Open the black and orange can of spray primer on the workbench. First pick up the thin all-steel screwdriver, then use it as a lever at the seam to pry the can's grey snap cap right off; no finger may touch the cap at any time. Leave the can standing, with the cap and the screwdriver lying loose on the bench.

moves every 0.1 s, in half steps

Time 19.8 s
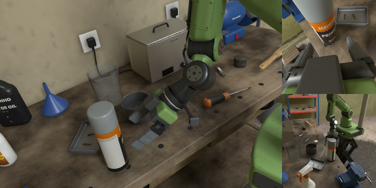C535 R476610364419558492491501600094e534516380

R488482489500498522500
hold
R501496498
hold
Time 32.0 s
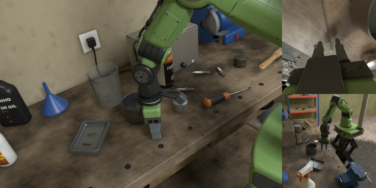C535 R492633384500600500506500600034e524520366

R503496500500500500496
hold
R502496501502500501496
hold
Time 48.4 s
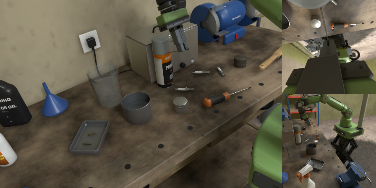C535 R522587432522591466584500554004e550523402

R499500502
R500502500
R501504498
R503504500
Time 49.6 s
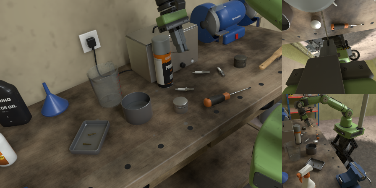C535 R522588432522591466584500554004e549525403

R494502513
R492504514500502503500
R492504514496504509500
R492506514493508517500
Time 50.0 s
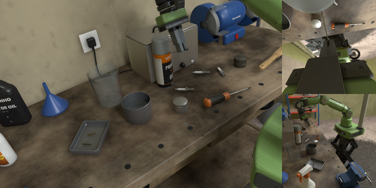C535 R522587432521591463585502553004e550527405

R492506514492510521500
R492506514492512521500
R491506513491512520500
R491506513492512519500
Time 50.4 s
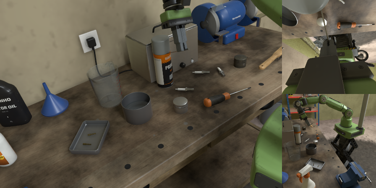C535 R521587432506589455587518547004e557528409

R492506514495508514500
hold
hold
R493506510
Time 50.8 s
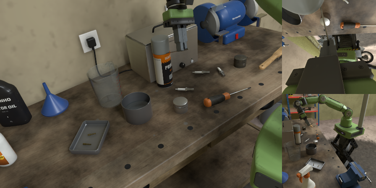C535 R521587433500588452587524544004e560528410

hold
hold
R493506510499506509500
R493506510493510517500
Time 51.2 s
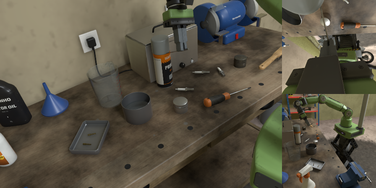C535 R521587433498587451587526543004e561528411

R495506511491512520500
R495506511489512519500
R493506510490512518500
R493506510491510516500
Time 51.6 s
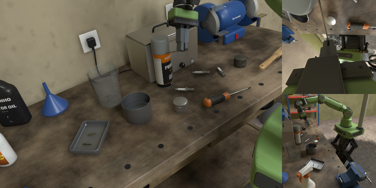C535 R521587433483582445585540534004e569529414

R493506510496508509500
hold
hold
R500514510510498507500
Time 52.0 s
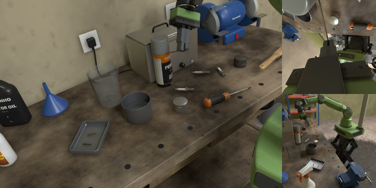C535 R521587433479580443584545531004e571530415

R506522509520494514500
R510526510525492517500
R510526510525490517500
R511526512525488517500
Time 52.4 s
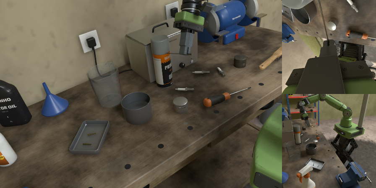C535 R523592433473584453576548544004e577522412

R514526515525484517500
R515524518521482515500
R515518520518480513500
R512512521515480506500
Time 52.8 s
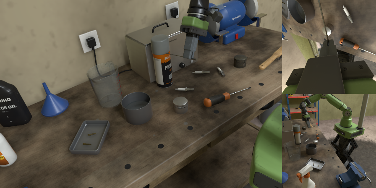C535 R527597435469587461562549561004e578519410

R511508520517484497500
R504504515521492488500
R500502510525498481500
R498500506528502478500
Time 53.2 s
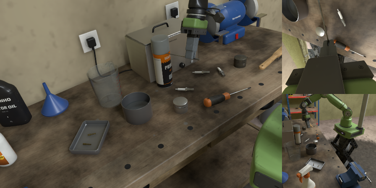C535 R528598437478593471558537573004e572514406

R498500506529504476500
R498502506529502476500
R497500508528502478500
R497500508524504480500
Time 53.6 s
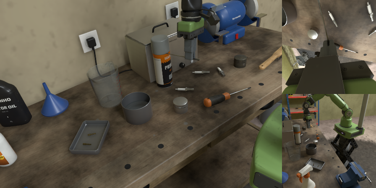C535 R528598437493599490563512577004e562507396

R495500507519506484500
R497500508514504490500
hold
hold
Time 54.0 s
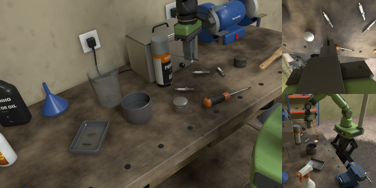C535 R528598436501600499564500577004e557505391

R497506508505502506500
R497512508511504512500
R496516509514504515500
R496516509514502515500
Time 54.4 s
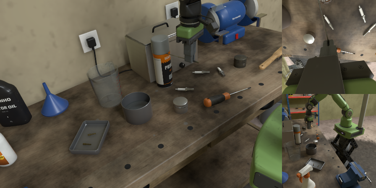C535 R528600436494600504564500577004e559503390

R496516509514502515500
R496514509511502515500
R493514510511502515500
R493512510512504514500
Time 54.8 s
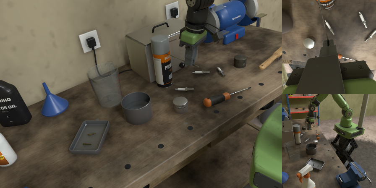C535 R527604437484598513564501577004e561502389

R496506509509504509500
R497500508
hold
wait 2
R498494506
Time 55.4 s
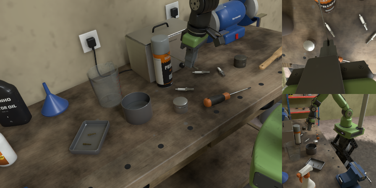C535 R527605437480597516564500576004e562501389

R498492506
R498490506
R498490506
hold
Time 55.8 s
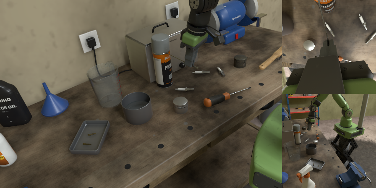C535 R527604437481597516565500576004e562501389

R499494504
hold
hold
hold
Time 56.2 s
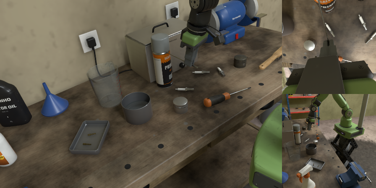C535 R527604437480597516565500576004e562501388

R499498504510506492500
R499498504520510482500
R498496503526514477500
R498496503529516476500
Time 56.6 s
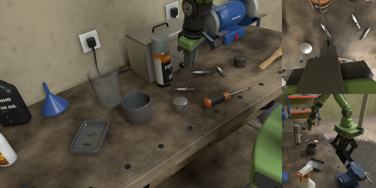C535 R527604437494595530568482571004e557500384

R496496502530518475500
R494496501530522475500
R492494497526526477500
R489496495524528480500
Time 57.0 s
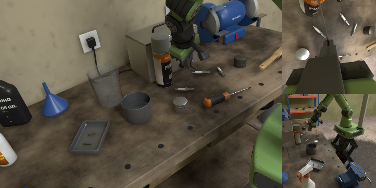C535 R526603436515587546573459555004e544503377

R484496491517532483500
R479496488511536488500
R475496487506538495500
R472498488502538501500
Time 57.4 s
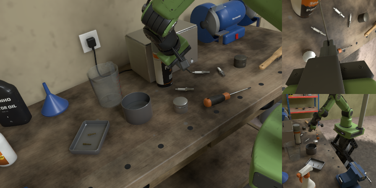C535 R521603432534583545580450532004e533511373

R472498491496532512500
R475498494493524520500
R482496497492514526500
R489498495488508531500
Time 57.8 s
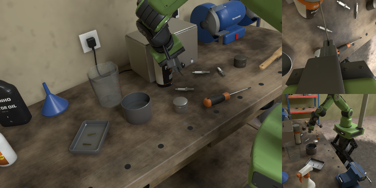C535 R516604431528589535590463521004e534512375

R496498495487500532500
R498498496488496535500
R498498499489492534500
R500498500490492532500
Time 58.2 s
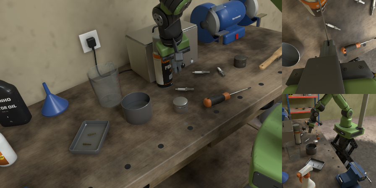C535 R515604430505596528596487526004e546505381

R503496500491492528500
R501496498493494524500
R501496498494496515500
hold
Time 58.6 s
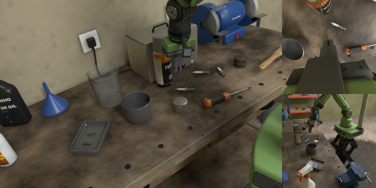C535 R515603430491597523595502530004e554501384

hold
hold
R498506503512500501500
R491512506522500503500
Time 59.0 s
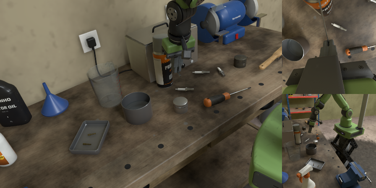C535 R514604431490596528595501530004e554501383

R484512506525500506500
R481506509524500507500
R484496516518500505500
R486490520512500504500
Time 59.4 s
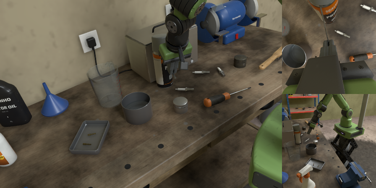C535 R510605433487590542595500530004e550503381

R487484522
R486484520
R491488513502500501500
hold
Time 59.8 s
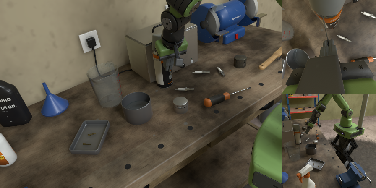C535 R508603437486589544595500530004e549504382

hold
hold
R497490515
R494480530
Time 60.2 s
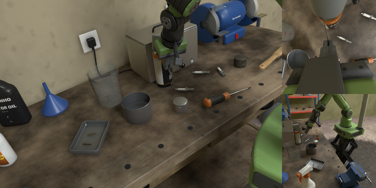C535 R507602439486589544595500530004e549504382

R491476538
R493476534
R498468520496500499500
R503456507491500496500
